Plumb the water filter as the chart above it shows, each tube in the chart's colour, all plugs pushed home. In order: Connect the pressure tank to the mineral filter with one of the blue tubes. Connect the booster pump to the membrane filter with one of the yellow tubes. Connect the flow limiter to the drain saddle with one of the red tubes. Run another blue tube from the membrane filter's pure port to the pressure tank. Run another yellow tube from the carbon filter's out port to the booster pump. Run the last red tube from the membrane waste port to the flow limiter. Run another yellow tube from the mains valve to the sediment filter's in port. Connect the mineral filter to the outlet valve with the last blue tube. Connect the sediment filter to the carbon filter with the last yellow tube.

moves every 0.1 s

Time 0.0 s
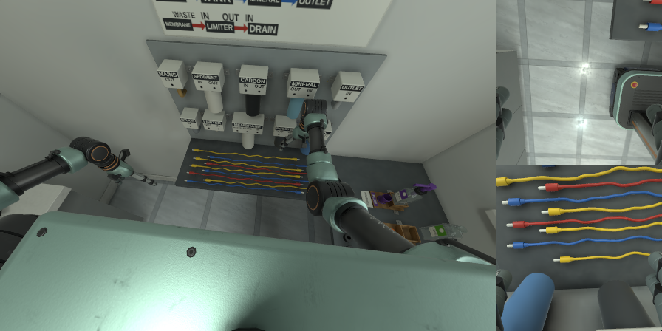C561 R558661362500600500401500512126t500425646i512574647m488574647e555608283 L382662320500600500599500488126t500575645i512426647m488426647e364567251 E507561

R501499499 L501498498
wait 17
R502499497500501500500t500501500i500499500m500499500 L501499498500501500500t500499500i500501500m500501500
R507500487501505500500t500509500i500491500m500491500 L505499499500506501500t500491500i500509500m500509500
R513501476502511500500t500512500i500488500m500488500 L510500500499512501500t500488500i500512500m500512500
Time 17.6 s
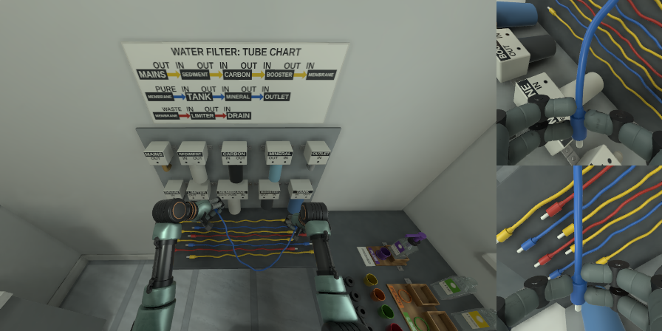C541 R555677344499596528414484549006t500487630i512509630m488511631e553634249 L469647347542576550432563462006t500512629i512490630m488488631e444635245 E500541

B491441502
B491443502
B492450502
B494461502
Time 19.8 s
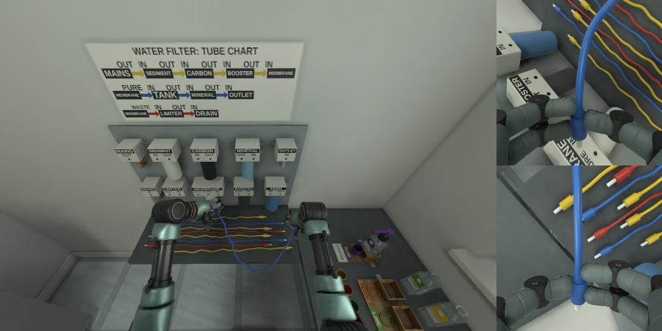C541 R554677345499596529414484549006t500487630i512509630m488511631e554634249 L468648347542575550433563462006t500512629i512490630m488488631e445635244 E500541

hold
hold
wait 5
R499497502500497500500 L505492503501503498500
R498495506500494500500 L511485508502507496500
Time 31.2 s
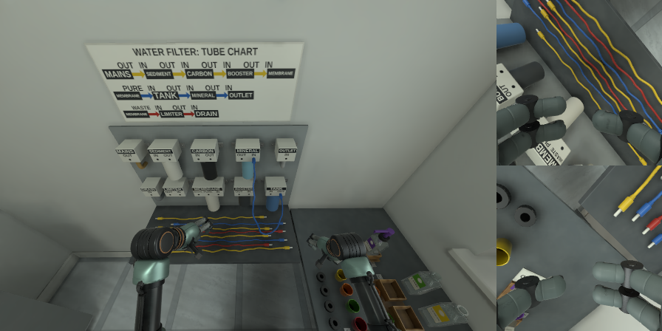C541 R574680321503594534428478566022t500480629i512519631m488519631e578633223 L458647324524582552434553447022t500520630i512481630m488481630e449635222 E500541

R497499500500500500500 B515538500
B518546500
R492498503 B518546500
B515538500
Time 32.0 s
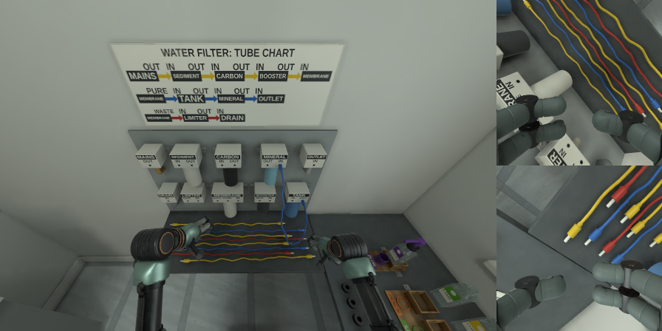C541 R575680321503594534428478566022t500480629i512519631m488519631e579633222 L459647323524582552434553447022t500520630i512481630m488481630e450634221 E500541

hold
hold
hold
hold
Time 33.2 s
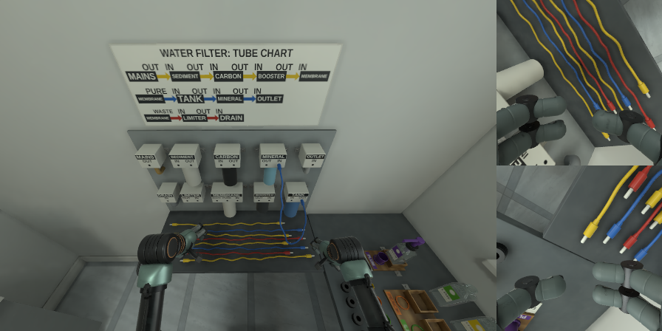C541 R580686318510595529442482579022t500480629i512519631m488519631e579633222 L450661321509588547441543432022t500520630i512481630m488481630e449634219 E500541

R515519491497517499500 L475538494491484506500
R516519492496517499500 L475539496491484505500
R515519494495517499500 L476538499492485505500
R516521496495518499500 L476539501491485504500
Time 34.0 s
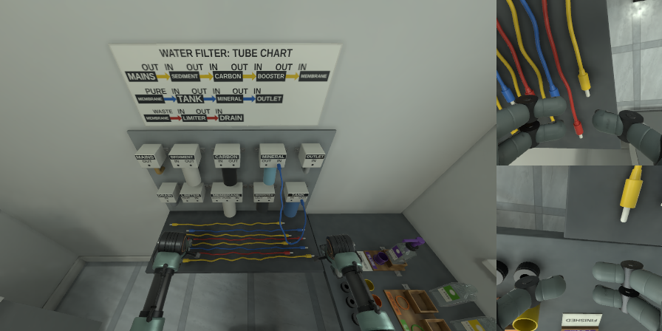C541 R591704317521597509484495599022t500480629i512519631m488519631e578634232 L428694321482597518477514404022t500520630i512481630m488481630e439636229 E500541

R492513527 L476529500491485502500
R479510524500501500500 L483528503493489501500
R471507515 L492526505496494500500
R471504507 L499520505499497500500
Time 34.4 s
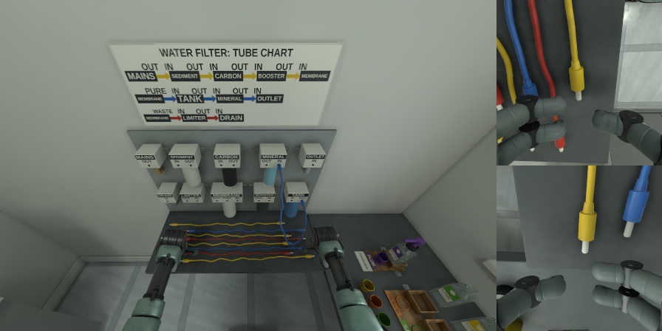C541 R583708326521598507487496599022t500480629i512519631m488519631e569634243 L422706322479598506491504401022t500520630i512481630m488481630e435635238 E500541

R477502502 L502513503500499500500
R488501499 L502506501
L501502500
R500499499
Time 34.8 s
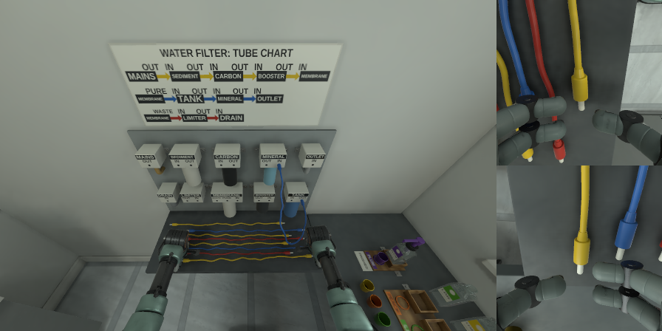C541 R578709327521597508486495599022t500480629i512519631m488519631e564635245 L423709323479598506491505401022t500520630i512481630m488481630e436635241 E500541

hold
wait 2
R500499498 L500498499
R500499498
hold
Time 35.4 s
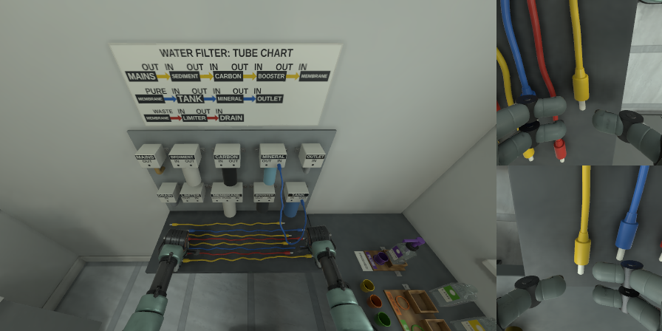C541 R578709327521598508486495599022t500480629i512519631m488519631e564635244 L423709323479598506491505401022t500520630i512481630m488481630e436635241 E500541

hold
R493503501 L506504498
R486507502 L511509498500499500500
R485509501 L513510499
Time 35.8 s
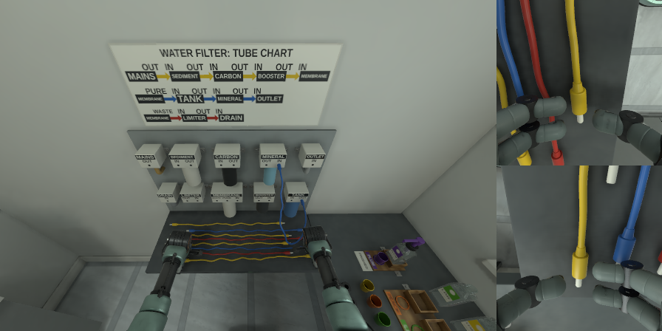C541 R574711327521598507486495599022t500480629i512519631m488519631e562635245 L426711323479598506492505400022t500520630i512481630m488481630e438635242 E500541

R488508500 L511508500
R493506496 L508508497
R497503493 L503507494
R499503491 L502504492
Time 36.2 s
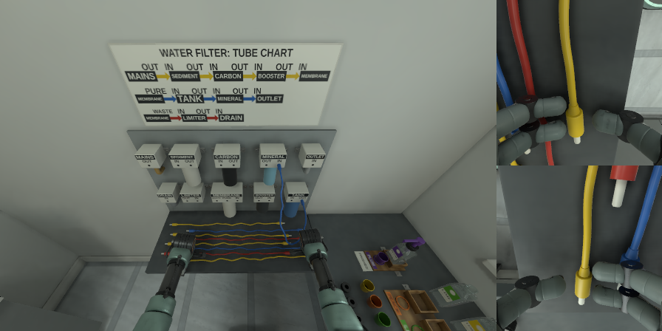C541 R572713326521598508486495599022t500480629i512519630m488519631e559635245 L428715321479598506492504400022t500520630i512481630m488481630e440635242 E500541

R499504491 L501500493
R500504494 L500500495
R500504498 L500502498
hold
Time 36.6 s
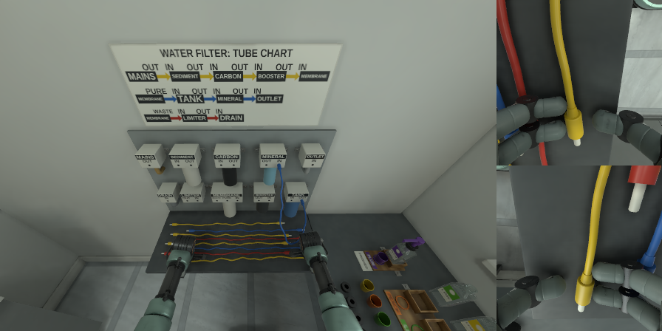C541 R571715324521598508486495599021t500480629i512518630m488519631e559635244 L429715321479598506492505400021t500520629i512482630m488481630e441635240 E500541

hold
Rt500504500i500497501m500495500 Lt500496500i500503501m500504500
Ri500496501 L500501498i500504501
Rt500504500m500495500 Lt500496500m500504500
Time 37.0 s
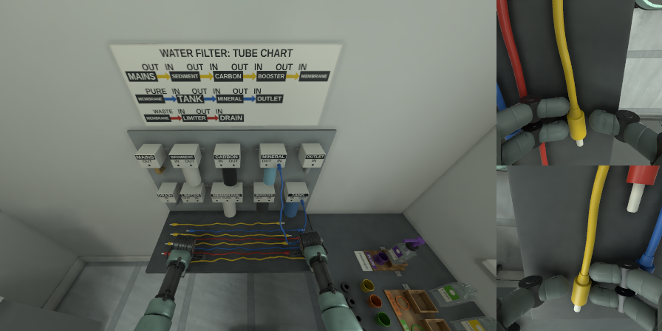C541 R571715324521598508486495599015t500483629i512516630m488515631e559635244 L429715321479598507492505400015t500517629i512485629m488485630e441635240 E500541

Rt500504500i500496501m500495500 L500501498t500496500i500504501m500504500
Ri500496501m500495500 Li500504501m500504500
Rt500503500i500496501m500495500 Lt500497500i500504501m500504500
Rt500498500i500496501m500500499 Lt500501500i500499501m500500501
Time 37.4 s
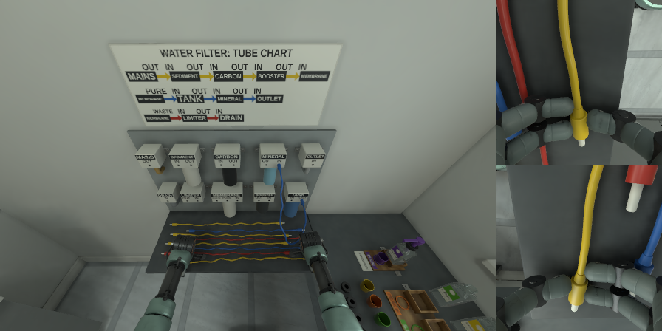C541 R571715325521598508486495599010t500485630i512512630m488511632e559635244 L429715321479598507492505400010t500514630i512488630m488488631e440635241 E500541

Rt500504497i500497499m500495497 Lt500492494i500506497m500507496
Rt500514491i500490494m500488493 Lt500483488i500513493m500514492
Rt500522485i500485490m500482489 Lt500478484i500518490m500518488
Rt500522484i500483490m500481488 Lm500518489
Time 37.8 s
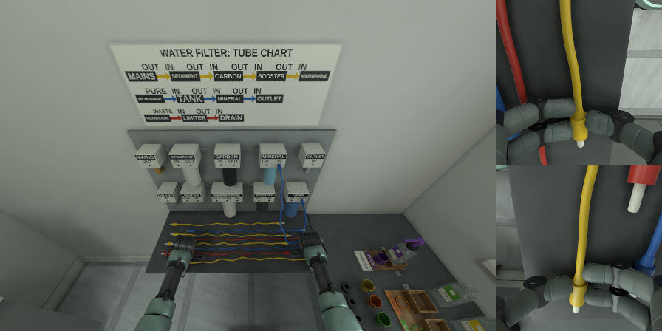C541 R571715324521598508486495599006t500487629i512510629m488511630e559635243 L429715320479598506492505400007t500512628i512489629m488488630e440635240 E500541

Rt500520485i500485491m500482489
Rt500517488i500487493m500484491 Lm500519489
Rt500516489i500488494m500485492
hold
R500498499 L500499498
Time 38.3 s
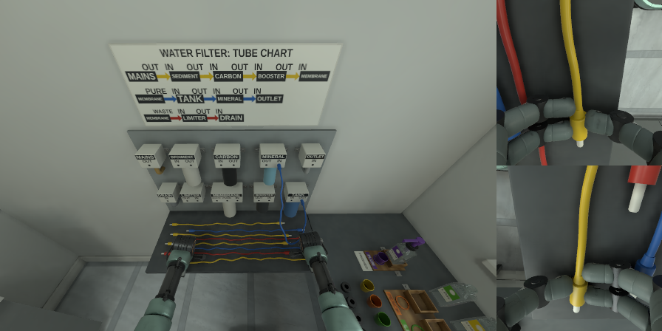C541 R571715324521598508486495599006t500487629i512510629m488511631e559635244 L429715321479598506492505400007t500512629i512489629m488488630e441635240 E500541

R500493495 L500493495
R500487489 L500487491500501500500t500480485i500516491m500518489
R500487477500502500500 L500487482500502500500t500483488i500514493m500516491
R500488466 L500488474501503500500t500484490i500512494m500514492
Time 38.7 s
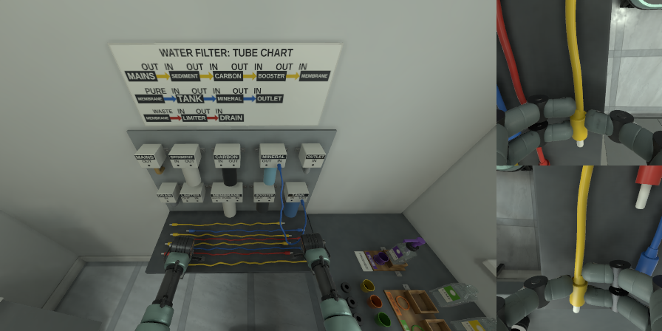C541 R571711319521598507487495599006t500487629i512510630m488511631e559635237 L429712316479598506490504401007t500512629i512489629m488488630e441636235 E500541

R499478464502498500500 L501477472502506500500
R497465470504493500500 L504464476504508500500i500513493
R494456478505489500500t500517488i500487492m500484490 L507456487505511500500t500483488m500516491
R492454482506486501500t500519486i500485491m500482489 L509454497506514500500t500481486i500515491m500517490
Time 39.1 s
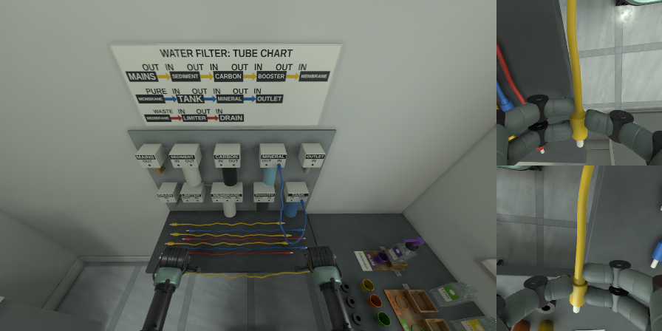C541 R570698307520597514479490597006t500487629i512510630m488511631e558635220 L430698308481597514479510403007t500512629i512489630m488488631e441635221 E500541

R489463480507484502500t500521484i500483490m500480488 L513464508507515499500t500479484i500517489m500519488
R486473474508483503500t500522483i500483489m500479487 L517475516507515498500i500517490m500519489
R484483467509484504500i500483489 L521485521507515497500t500482486i500515491m500517490
R483489462509484504500 L522491523507515496500t500484489i500513493m500515492
